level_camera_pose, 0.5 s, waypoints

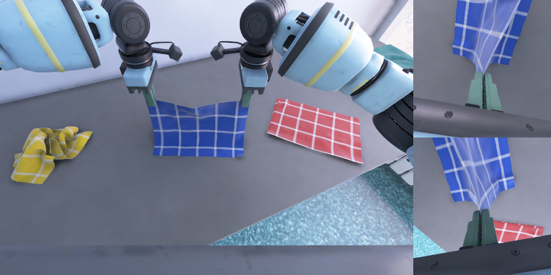R 106 357 379, 0 100 0, 1 0 100, 2. L -154 359 383, -1 100 0, -2 0 -100, 2. Base. Head 0 54. Camera 1265, 0 81 58, 100 0 0
R527589345500600500501500600002 L461590346499600500498500400002 B500500500 E500500

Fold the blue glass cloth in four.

R532582344500600500512500599000 L467583350499600500487500401000
